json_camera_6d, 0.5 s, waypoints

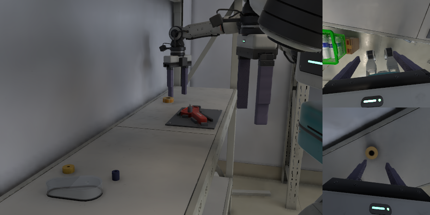R 73 -66 1391, 1 97 23, 75 -16 64, 72. L 200 6 696, 0 97 23, -2 -23 97, 128. Base. Camera 303, 0 -97 -23
{"right": {"position": [0.073, -0.066, 1.391], "rotation": [-0.659, -0.167, 0.733, 0.752, -0.159, 0.640], "gripper": 0.072}, "left": {"position": [0.200, 0.006, 0.696], "rotation": [-1.000, 0.006, -0.020, -0.021, -0.232, 0.972], "gripper": 0.128}, "base": [0.000, 0.000, 0.000]}

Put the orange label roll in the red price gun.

{"right": {"position": [0.070, -0.066, 1.391], "rotation": [-0.660, -0.172, 0.732, 0.751, -0.156, 0.641], "gripper": 0.072}, "left": {"position": [0.200, 0.006, 0.696], "rotation": [-1.000, 0.006, -0.020, -0.021, -0.232, 0.972], "gripper": 0.128}, "base": [0.001, 0.000, 0.000]}
